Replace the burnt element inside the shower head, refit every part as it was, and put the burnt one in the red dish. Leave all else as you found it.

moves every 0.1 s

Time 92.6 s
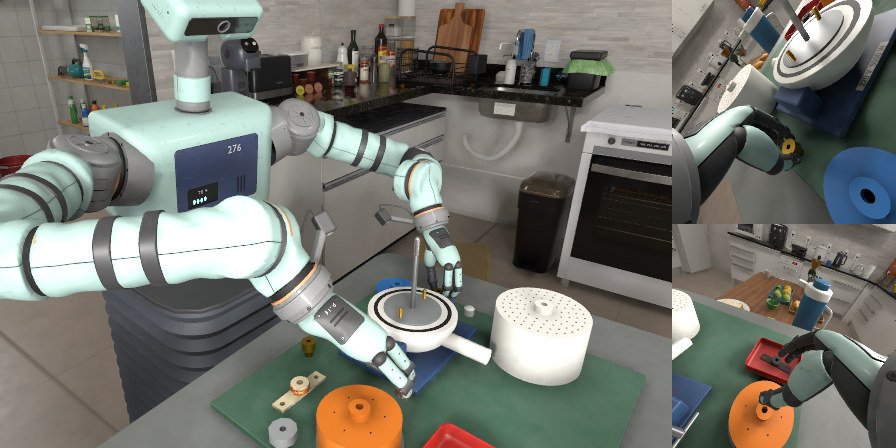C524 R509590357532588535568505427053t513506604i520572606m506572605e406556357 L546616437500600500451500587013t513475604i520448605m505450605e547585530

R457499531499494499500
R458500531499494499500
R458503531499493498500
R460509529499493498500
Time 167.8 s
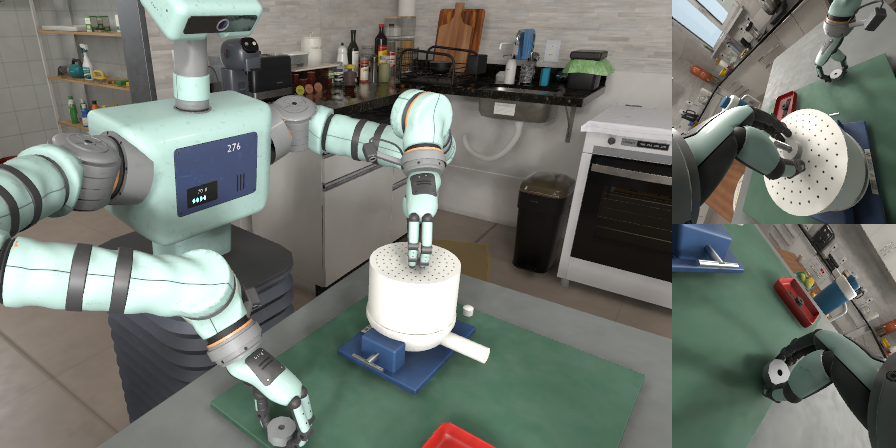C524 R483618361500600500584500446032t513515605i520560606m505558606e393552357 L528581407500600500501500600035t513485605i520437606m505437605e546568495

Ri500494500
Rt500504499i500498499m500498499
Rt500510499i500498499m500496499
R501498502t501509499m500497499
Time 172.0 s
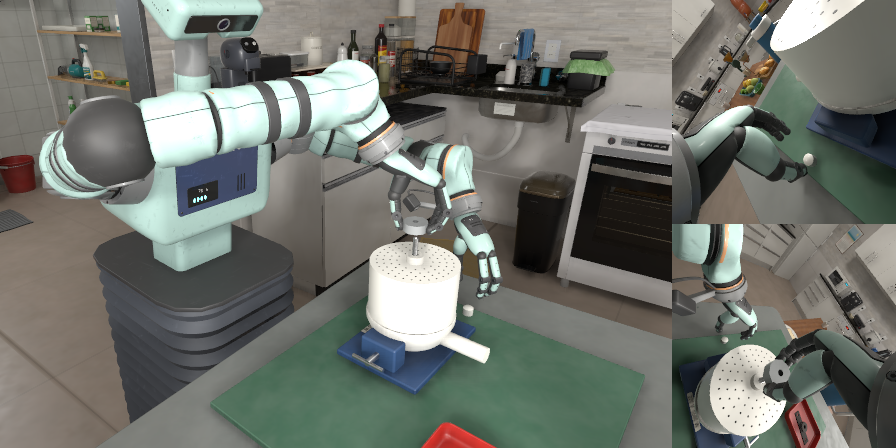C524 R528570408500600500598500482028t513516604i520558605m506557605e441531373 L556606427500600500454500589045t513489605i520432606m505431605e549578521

hold
R499500499
R500502499
R500504500
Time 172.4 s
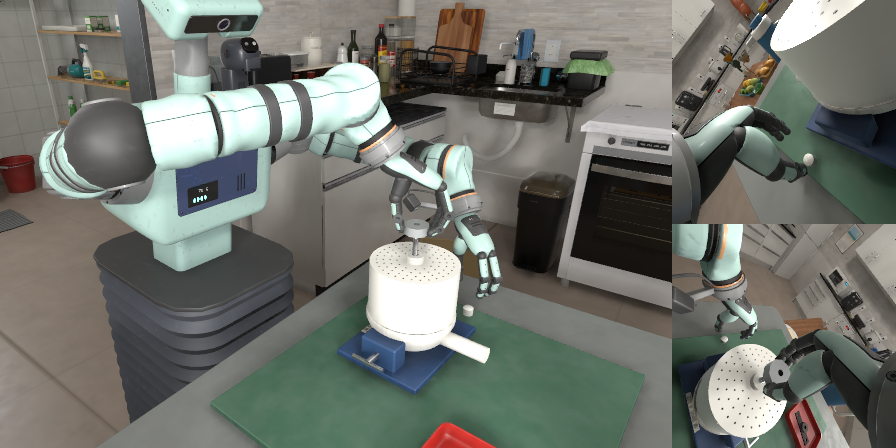C524 R528571407500600500598500482028t513516604i520558605m506557605e441532373 L556606427500600500454500589045t513489605i520432606m505431605e549578521

R499505500i500495499
R498503500
hold
R499499501
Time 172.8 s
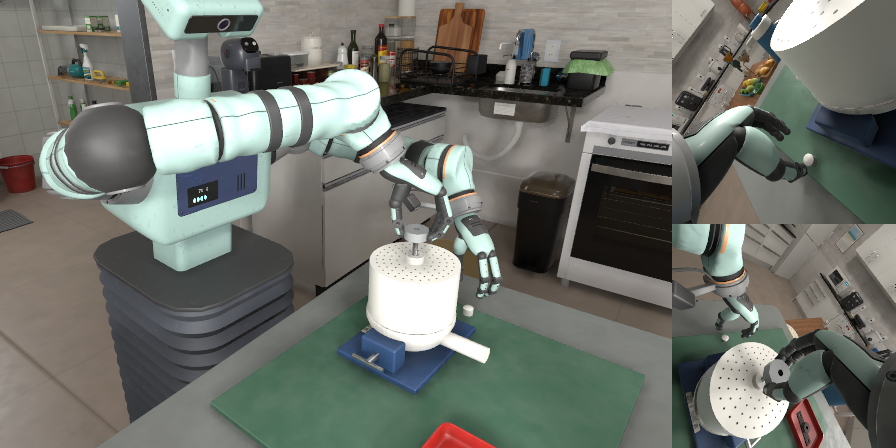C524 R528573407500600500598500482028t513516604i520558605m506557605e441533373 L556606427500600500454500589045t513489605i520432606m505431605e549578521

hold
R499500500
R499504500
R498508500
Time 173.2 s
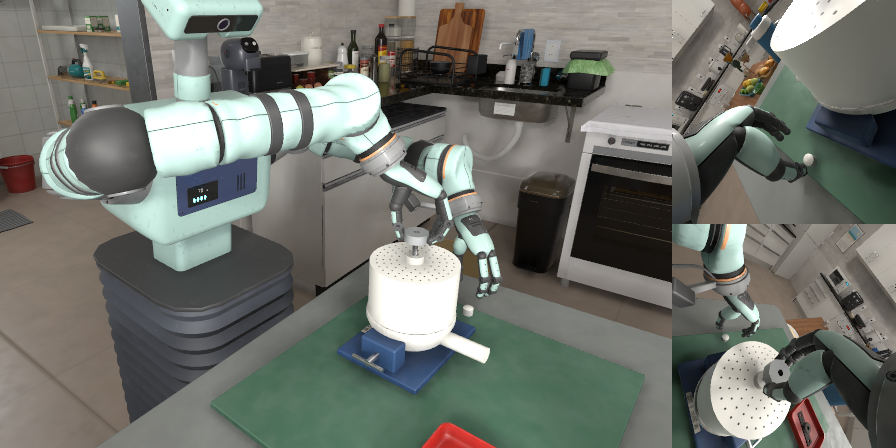C524 R528575407500600500598500482028t513516604i521558605m506557605e441534373 L556606427500600500454500589045t513489605i520432606m505431605e549578521

R498510501
R499509500500503500500
R499504500500519500500
R498500500500535500500
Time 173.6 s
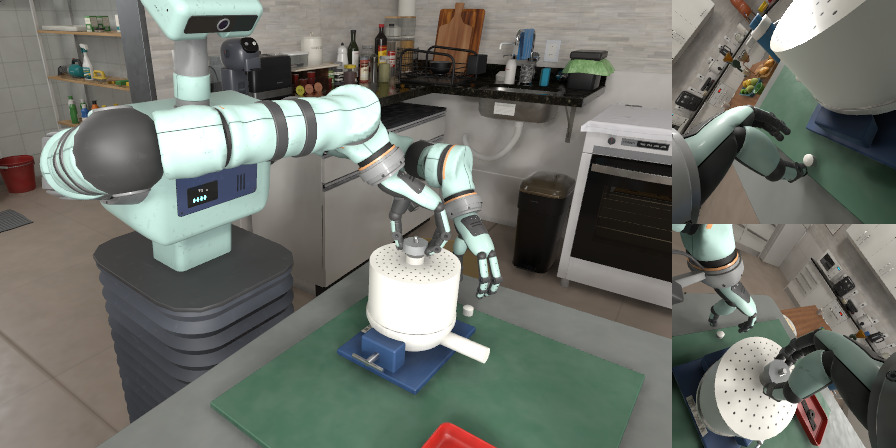C524 R528578407500600501593500462028t513516605i521558605m506557605e443534374 L556606427500600500454500589045t513489605i520432606m505431605e549578521

R499499500499542500500
R499499500499544500500
R499499500500544500500
R499499500500541500500
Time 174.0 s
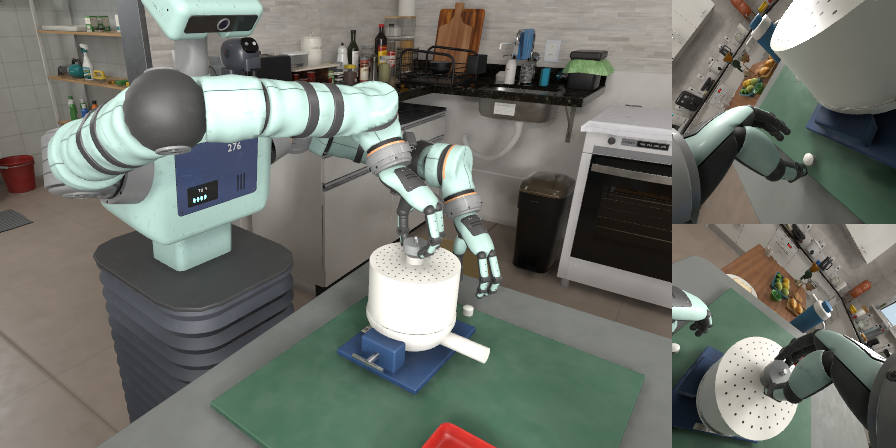C524 R528578407500600501550500413028t512516604i521557605m506557605e452526386 L556606427500600500454500589045t513489605i520432606m505431605e549578521

R499499500499525500500
R499499500499509500500
Rt503513497
hold
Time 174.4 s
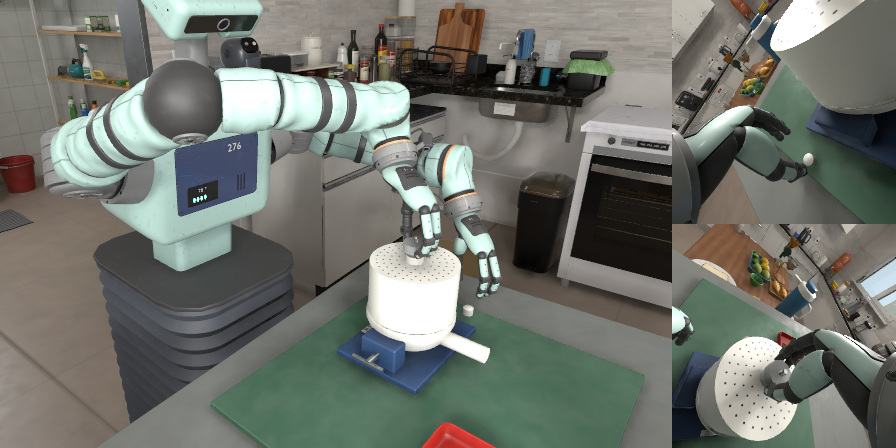C524 R528578407500600500536500407028t512516604i521557605m506557605e455524391 L556606427500600500454500589045t513489605i520432606m505431605e549578521

Rt503510498i499497499m500495498
Rt500503500i500499500m500498500
Rt499500500i500501500m500501500
Rt499499500i500501500m500502500
Rt500499500i500502500m500502500
Rt500498500i500503500m500502500
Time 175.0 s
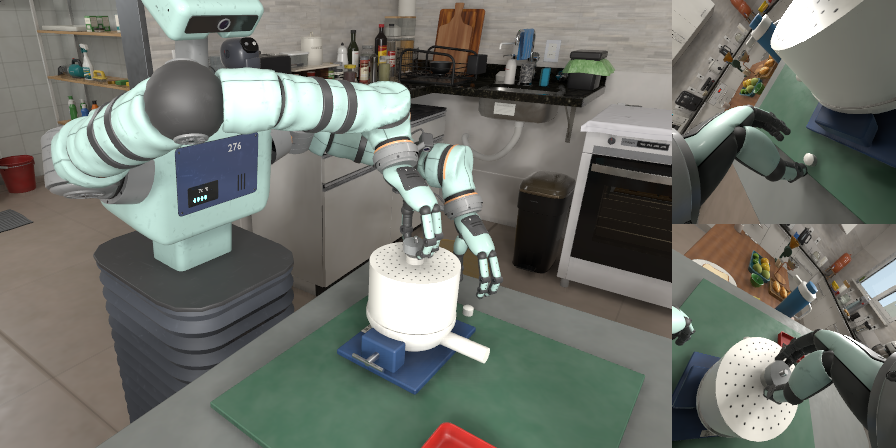C524 R528578407500600500536500407032t511514604i521559605m506559605e455524391 L556606428500600500454500589045t513489605i520432606m505431605e549578521

R498498499t501495500i500507500m500507500
R498498498t501494500i500508500m500509500
R500499498t501497500i500507500
R509500495e507509503
